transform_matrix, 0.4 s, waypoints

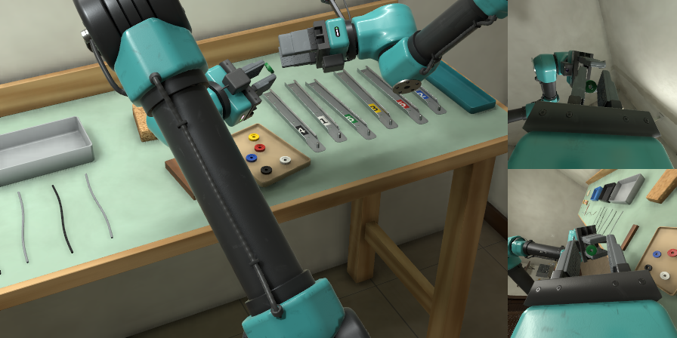R 678 76 242, 13 98 -12, 63 -17 -75, 44. L 660 127 208, 51 -86 2, 73 44 52, 21. Camera -494 400 887, 78 -17 -60, -23 -97 -2
right matrix: 0.762 0.635 0.130 0.678 -0.024 -0.173 0.985 0.076 0.647 -0.753 -0.117 0.242; gripper: 0.044
left matrix: 0.461 0.727 0.508 0.660 0.250 0.444 -0.861 0.127 -0.851 0.524 0.023 0.208; gripper: 0.021

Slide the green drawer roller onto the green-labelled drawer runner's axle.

right matrix: 0.716 0.668 0.203 0.666 0.026 -0.316 0.948 0.104 0.698 -0.674 -0.243 0.238; gripper: 0.031
left matrix: 0.461 0.727 0.509 0.660 0.250 0.444 -0.861 0.127 -0.851 0.524 0.023 0.208; gripper: 0.019
